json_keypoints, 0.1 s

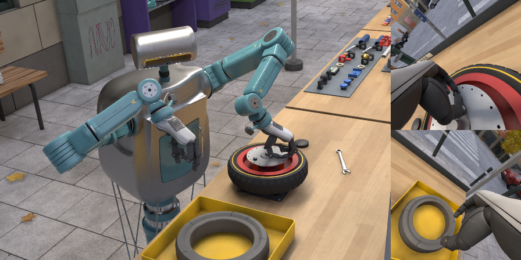R 447 -259 272, 0 0 -100, 100 -1 0, 32, tips 16 15 124, 15 79 126, 6 44 74. L 487 138 115, -1 0 -100, -77 -64 0, 3, tips 18 -32 106, 18 -58 107, 7 -43 73. Base. Camera 1420 -1164 1020, -64 63 -44, 72 69 -8
{"right": {"points": [446.9, -259.4, 391.5, 421.3, -259.0, 271.5, 472.9, -259.4, 271.6], "thumb": [15.7, 14.7, 124.5], "index": [15.3, 78.9, 125.7], "middle": [6.1, 43.6, 74.2]}, "left": {"points": [488.1, 137.5, 235.4, 478.6, 130.6, 115.5, 496.4, 145.6, 115.4], "thumb": [18.0, -32.3, 106.3], "index": [18.4, -57.6, 107.4], "middle": [6.5, -43.4, 72.9]}, "base": [0.0, 0.0, 0.000]}

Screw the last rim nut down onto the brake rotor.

{"right": {"points": [447.3, -258.9, 391.4, 421.9, -258.6, 271.4, 473.2, -259.1, 271.5], "thumb": [15.8, 14.9, 124.0], "middle": [6.1, 43.6, 73.6]}, "left": {"points": [489.4, 139.0, 235.3, 478.7, 137.0, 115.4, 498.4, 140.8, 115.2], "thumb": [18.0, -37.3, 104.3], "index": [19.4, -53.6, 105.4], "middle": [6.5, -43.4, 69.9]}}
